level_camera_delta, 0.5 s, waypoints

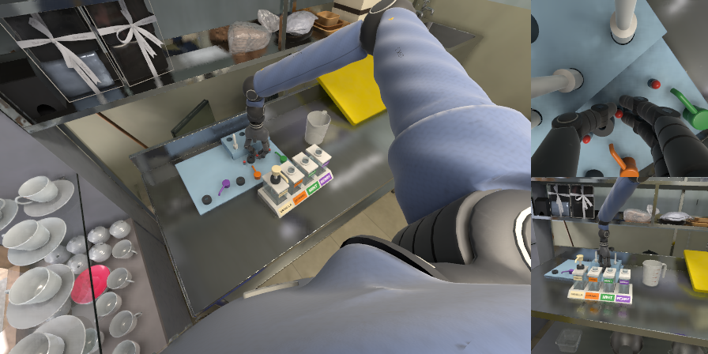R -42 770 720, 0 100 1, 98 0 -19, 4, tips 0 -16 177, 15 8 177, -15 14 179. Head -24 53. Camera 806, 0 80 59, 100 0 0

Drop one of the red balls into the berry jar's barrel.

R535432489500507500496t500503499i500501500m500495498 E500500
